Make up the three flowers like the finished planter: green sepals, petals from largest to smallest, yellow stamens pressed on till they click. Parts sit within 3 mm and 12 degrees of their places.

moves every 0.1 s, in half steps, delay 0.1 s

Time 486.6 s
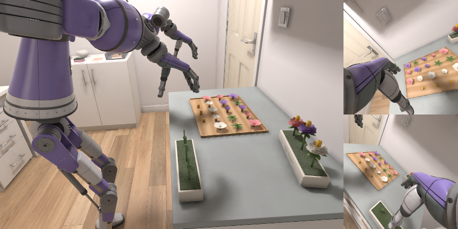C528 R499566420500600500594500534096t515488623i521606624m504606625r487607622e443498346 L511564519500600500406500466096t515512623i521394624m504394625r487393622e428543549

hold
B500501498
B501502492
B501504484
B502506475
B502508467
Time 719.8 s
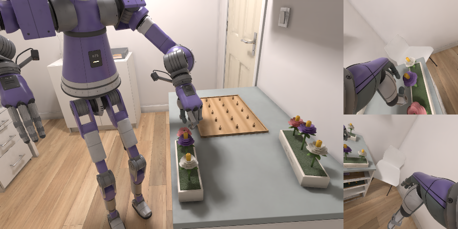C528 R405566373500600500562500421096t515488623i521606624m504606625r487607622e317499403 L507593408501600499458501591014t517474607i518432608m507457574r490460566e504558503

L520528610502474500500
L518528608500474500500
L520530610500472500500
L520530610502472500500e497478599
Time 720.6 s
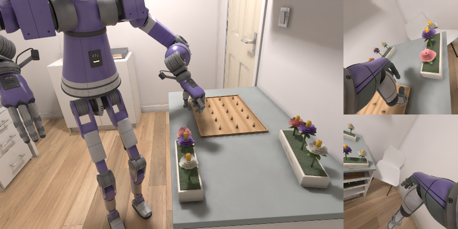C528 R405566373500600500562500421096t515488623i521606624m504606625r487607622e317499403 L516605454501600500426501568014t517474607i518432608m507457574r490460566e503554545

L520530610500472500500
L518530608500474500500e498434566
L518530608502474500500e504426557
L518528608502472500500
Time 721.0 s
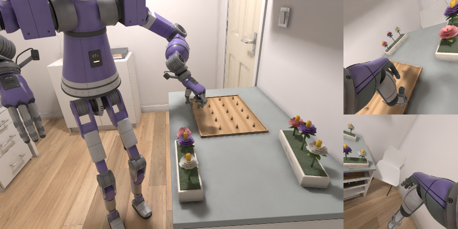C528 R405566373500600500562500421096t515488623i521606624m504606625r487607622e317499403 L520611478501600500414501552014t517474607i518432608m507457574r490460566e501541562

L520530610500472500500
L518530610500472500500
L518530610502472500500
L519532604502474500500
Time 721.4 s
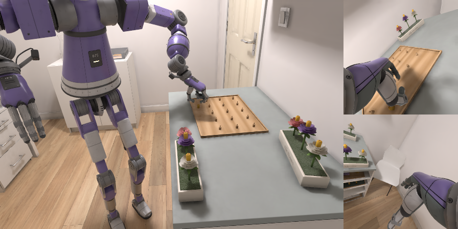C528 R405566373500600500562500421096t515488623i521606624m504606625r487607622e317499403 L524617501501600500406501533014t517474607i518432608m507457574r490460566e503525570

L515532589502478500500e510464501
L512530571500482500500
L506524543500488500500
L503516521
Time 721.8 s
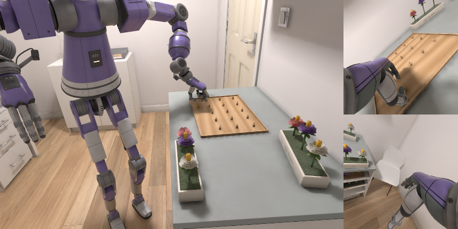C528 R405566373500600500562500421096t515488623i521606624m504606625r487607622e317499403 L527623518500600500402500519014t517474607i518432608m507457574r490460566e504518571

hold
L500502502
hold
hold
hold
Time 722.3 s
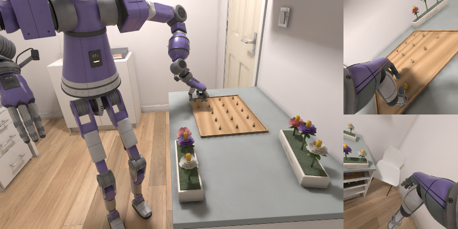C528 R405566373500600500562500421096t515488623i521606624m504606625r487607622e317499403 L527625520500600500402500518014t517474607i518432608m507457574r490460566e502519572

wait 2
L502518500
L504534499
L502534498
L500524500
